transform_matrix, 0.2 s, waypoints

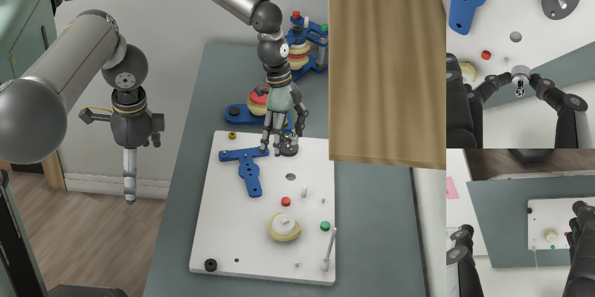R 351 -134 379, 0 0 -100, 0 100 0, 126, tips 0 -75 145, 23 74 147, 0 74 147, -23 74 147. L 658 231 147, 27 -26 -93, 69 72 0, 20, tips 0 20 144, 23 -86 142, 0 -18 146, -23 -77 145. Base. Camera 585 -939 1223, -6 72 -70, 100 9 0
right matrix: -1.000 0.001 -0.003 0.351 0.001 1.000 0.000 -0.134 0.003 0.000 -1.000 0.379; gripper: 0.126; thumb: 0.000 -0.075 0.145; index: 0.023 0.074 0.147; middle: 0.000 0.074 0.147; ring: -0.023 0.074 0.147
left matrix: -0.669 0.691 0.274 0.658 0.640 0.723 -0.260 0.231 -0.378 0.001 -0.926 0.147; gripper: 0.020; thumb: 0.000 0.020 0.144; index: 0.023 -0.086 0.142; middle: 0.000 -0.018 0.146; ring: -0.023 -0.077 0.145
base: 0.000 0.000 0.000

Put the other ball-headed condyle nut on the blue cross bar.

right matrix: -1.000 0.001 -0.001 0.351 0.001 1.000 0.000 -0.134 0.001 0.000 -1.000 0.379
left matrix: -0.719 0.632 0.289 0.650 0.585 0.775 -0.239 0.284 -0.375 -0.003 -0.927 0.152; gripper: 0.006; thumb: 0.000 0.005 0.138; index: 0.023 -0.089 0.140; middle: 0.000 0.005 0.136
